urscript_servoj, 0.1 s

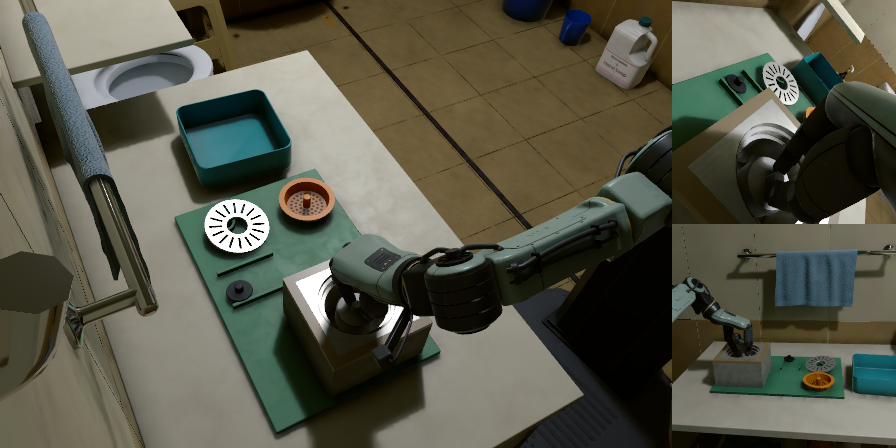R joints 6 19 77 -43 -92 74, 589 -201 100, -11 -11 -99, 8 -99 10, 1, tips 19 41 149, 21 70 150, 8 52 81, -13 49 72. Torso joints 760. Camera 925 119 856, -41 -47 -78, -80 60 6
servoj([0.1075, 0.3236, 1.3440, -0.7573, -1.6096, 1.2946])
rq_move(254)
set_thumb([0.019, 0.041, 0.149])
set_index([0.021, 0.070, 0.150])
set_middle([0.008, 0.052, 0.081])
set_ring([-0.013, 0.049, 0.072])
set_torso([0.760])

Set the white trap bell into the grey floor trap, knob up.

servoj([0.1070, 0.3205, 1.2939, -0.7563, -1.5650, 1.3366])
rq_move(255)
set_thumb([0.020, 0.047, 0.147])
set_index([0.022, 0.064, 0.148])
